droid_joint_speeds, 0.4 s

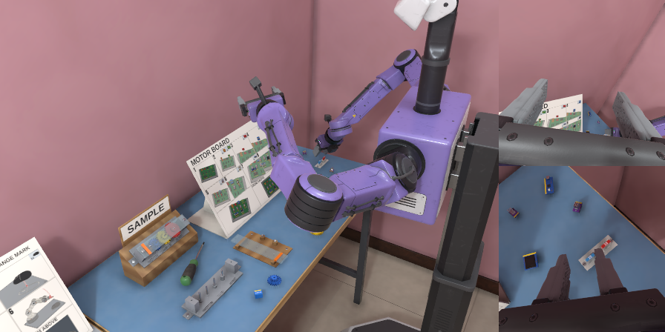R joints 113 65 32 119 16 70 96, 491 -378 79, 50 -34 -80, -59 -81 -2, 37. L joints 143 73 53 133 52 10 62, 503 106 499, 67 -74 -7, -72 -67 18, 94. Torso joints 790. Base. Camera -113 1157 987, 46 -73 -51, -86 -51 -4

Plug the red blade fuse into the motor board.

[0.28, 0.52, -0.26, -0.13, 0.07, -0.80, -0.77, 0.61, 0.00, 0.00, 0.00, 0.00, 0.00, 0.00, 0.00, 0.00, 0.000, 0.000, 0.000, 0.000]
